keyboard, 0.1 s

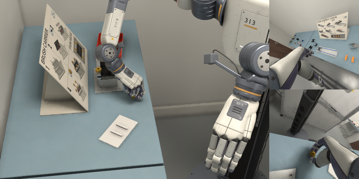R -14 1109 1217, 0 100 0, 94 0 -35, 18, tips 15 31 124, 23 63 125, 6 64 125, -10 40 61, -21 40 55. L 192 713 595, 0 100 0, 52 0 85, 96, tips 15 12 123, 21 -106 124, 4 -106 125, -13 -107 122, -28 -104 102. Camera 1998, -1 66 75, 100 1 0

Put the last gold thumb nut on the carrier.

R> a5 r15 w5 q4 x15 little 0 1 -1
